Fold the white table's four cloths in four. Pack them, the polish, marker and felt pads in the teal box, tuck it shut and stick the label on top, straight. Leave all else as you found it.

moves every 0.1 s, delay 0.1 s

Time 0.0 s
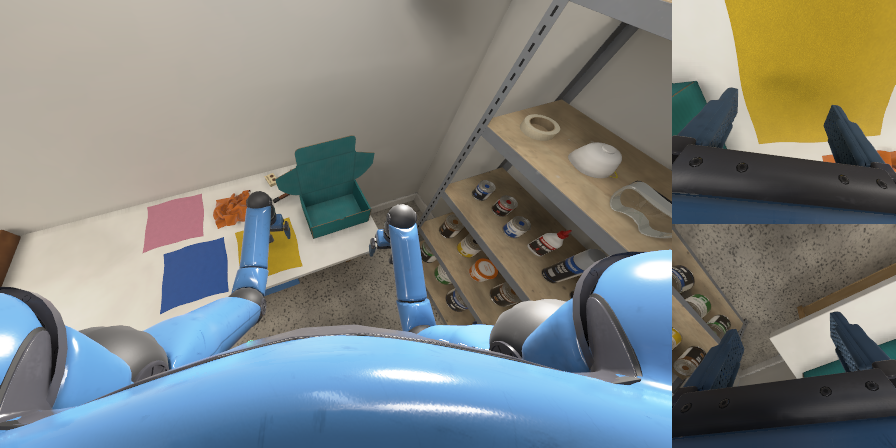C559 R544688331500600500400500495094e551652254 L439704356500600500400500495094e442646276 E497559

hold
E508499
E529498
E560496
E592494
E620492
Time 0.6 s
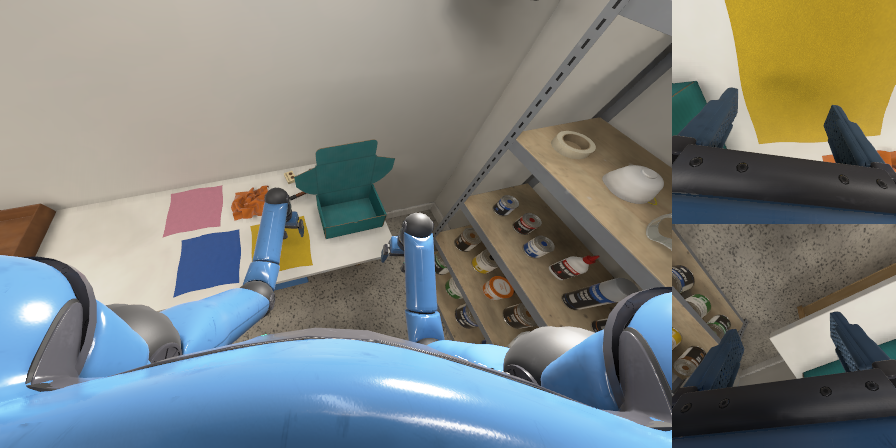C559 R559688322500600500401500511094e554652246 L458704363500600500401500511094e450646284 E506559

E639491
E648490
E646490
E633491
E610493
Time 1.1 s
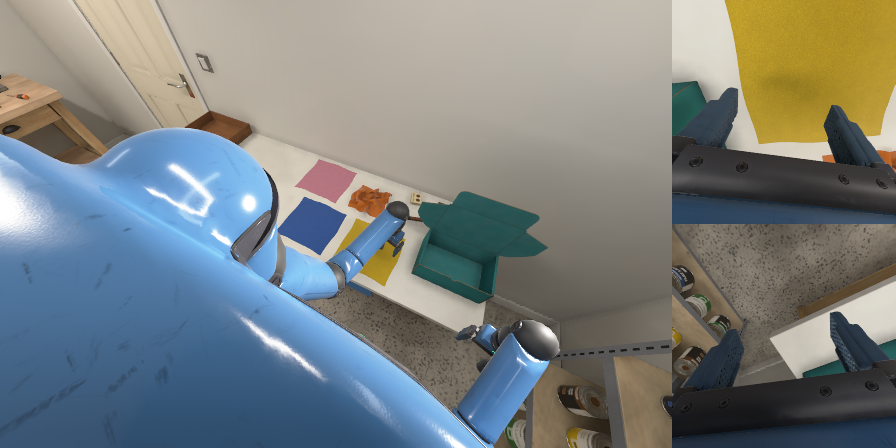C556 R604689255500600500435500576094e548653203 L559705354500600500435500576094e499647302 E549556

E578495
hold
hold
hold
hold
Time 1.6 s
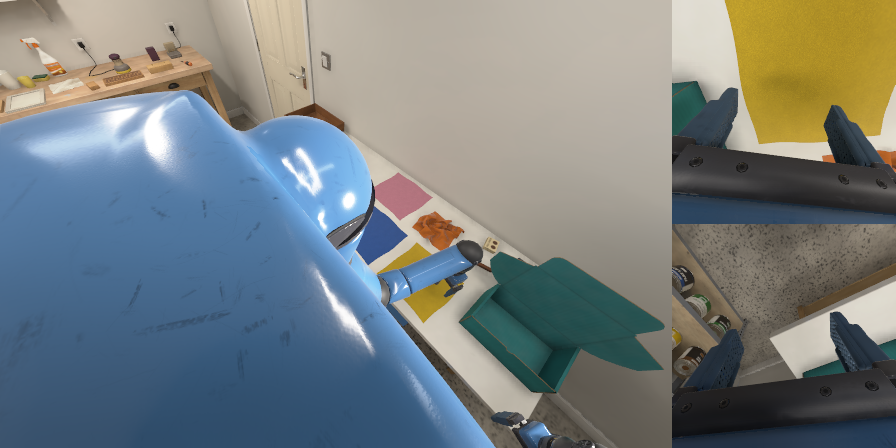C555 R606690218500600500464500593094e536654188 L597705327500600500464500593094e522647298 E569554

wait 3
E497500
E481502
E453506
E419510
E389514
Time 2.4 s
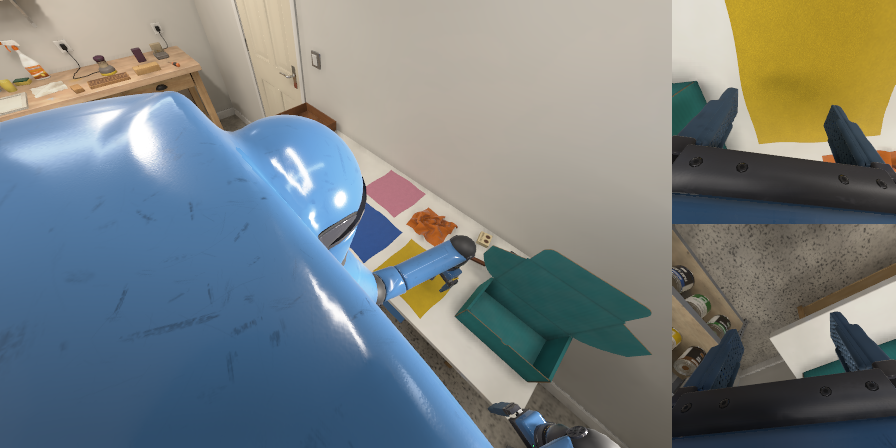C555 R607690226500600500458500591094e539653191 L590705333500600500458500591094e518647299 E564555

E366517
E355518
E355518
E367517
E389514
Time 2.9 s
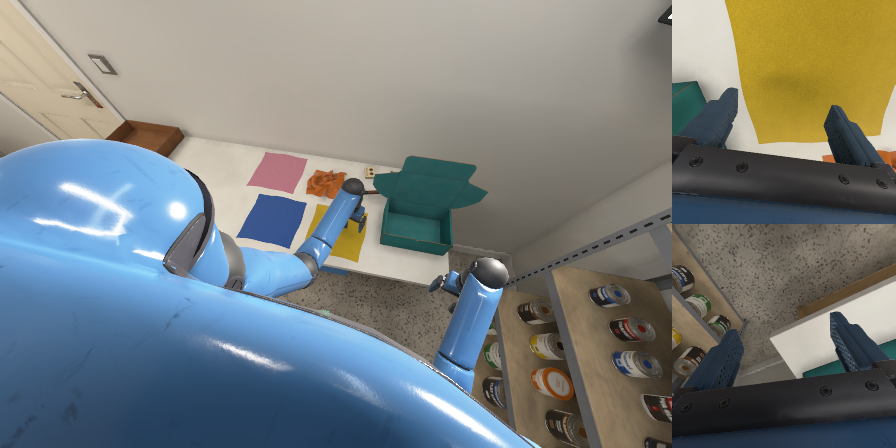C560 R585688298500600500409500542094e555652227 L503704370500600500409500542094e469646297 E525560

E421510
E455505
hold
hold
hold
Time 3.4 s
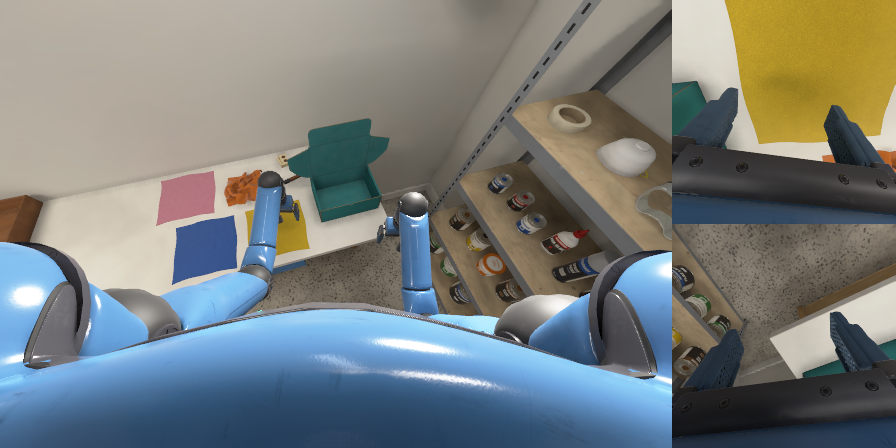C563 R551687328500600500400500502094e553651252 L447703360500600500400500502094e445645280 E500563

hold
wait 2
B500501501
B503507504
B507516509
B512527515
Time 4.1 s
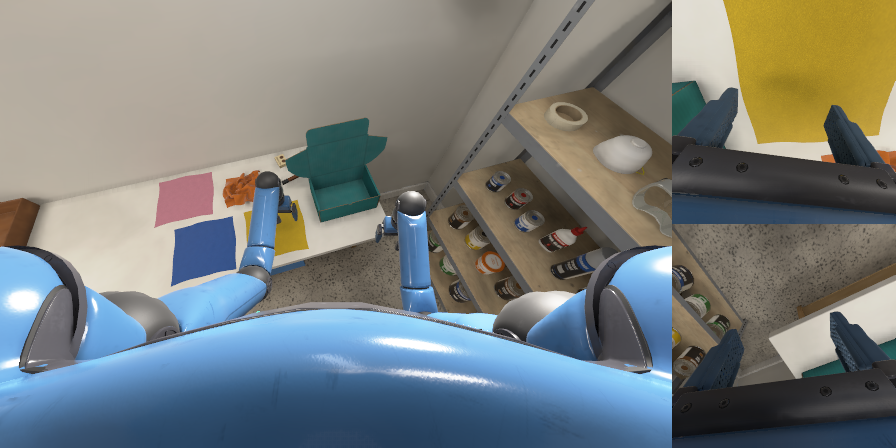C563 R549687329500600500400500501094e549651254 L445702360500600500400500501094e442645281 E500563

B515537520
B518545525
B521551529
B523556532
B523559533
